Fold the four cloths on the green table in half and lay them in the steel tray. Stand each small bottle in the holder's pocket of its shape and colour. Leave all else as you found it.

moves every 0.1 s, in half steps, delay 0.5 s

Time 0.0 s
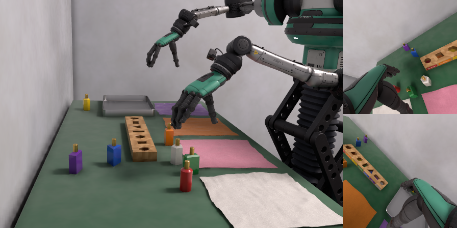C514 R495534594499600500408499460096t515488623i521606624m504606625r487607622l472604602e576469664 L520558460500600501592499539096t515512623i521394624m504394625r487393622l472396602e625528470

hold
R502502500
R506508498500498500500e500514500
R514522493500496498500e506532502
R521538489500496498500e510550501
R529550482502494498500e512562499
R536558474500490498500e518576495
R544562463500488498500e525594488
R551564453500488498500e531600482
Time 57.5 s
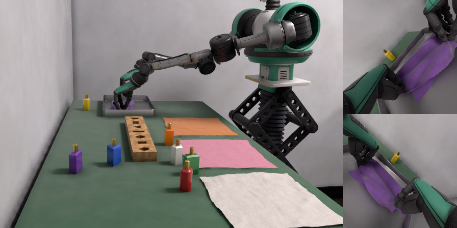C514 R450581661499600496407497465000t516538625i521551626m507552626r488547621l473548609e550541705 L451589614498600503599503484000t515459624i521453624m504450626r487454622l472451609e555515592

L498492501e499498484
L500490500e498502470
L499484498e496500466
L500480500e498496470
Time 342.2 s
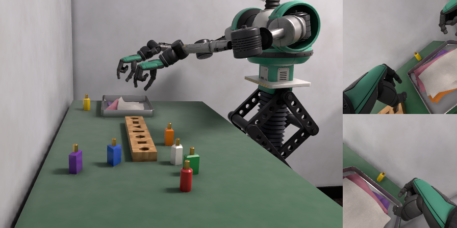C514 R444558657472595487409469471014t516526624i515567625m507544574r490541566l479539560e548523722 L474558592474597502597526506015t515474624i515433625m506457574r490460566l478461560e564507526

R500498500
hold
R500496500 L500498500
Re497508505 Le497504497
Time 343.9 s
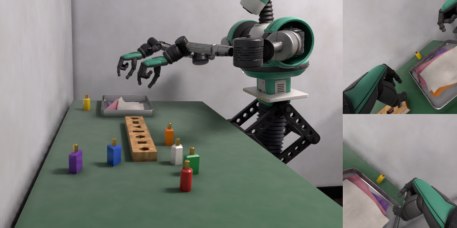C514 R445555657471595487410469469014t516526624i515567625m507544574r490541566l479539560e544532725 L478556589475597502597525505015t515474624i515433625m506457574r490460566l478461560e564514520

R500498500e489526503 Le488524495
Re490522501 Le491520497
R500502500e492520500 L500500500e491516498
R500502500e494514502 L500502500e494512500
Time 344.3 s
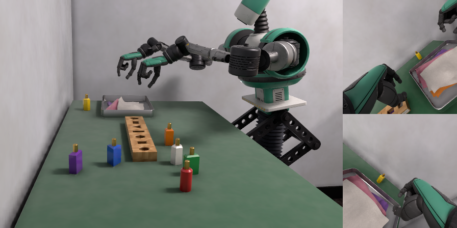C514 R445556657471595487410469469014t516526624i515567625m507544574r490541566l479539560e541540726 L478555589475597502597525504015t515474624i515433625m506457574r490460566l478461560e561521518

Re496510501 Le496510499
hold
hold
hold
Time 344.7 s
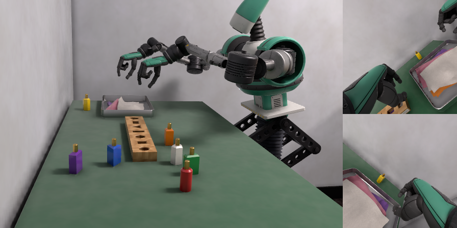C514 R445555657471595487410469469014t516526624i515567625m507544574r490541566l479539560e538545727 L478555589475597502597525504015t515474624i515433625m506457574r490460566l478461560e559527517

E510490
E534465
E563435
E583415
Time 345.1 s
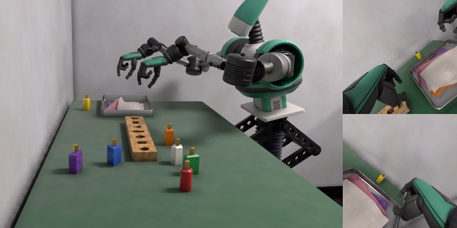C514 R445556657471595487410469469014t516526624i515567625m507544574r490541566l479539560e537548727 L478556589475597502597525504015t515474624i515433625m506457574r490460566l478461560e558529517

E583415
E561438
hold
hold
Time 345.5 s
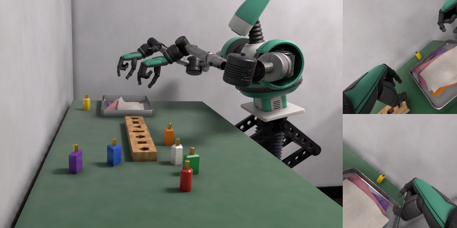C514 R445556657471595487410469469014t516526624i515567625m507544574r490541566l479539560e537548727 L478556589475597502597525504015t515474624i515433625m506457574r490460566l478461560e558529517

hold
hold
hold
hold
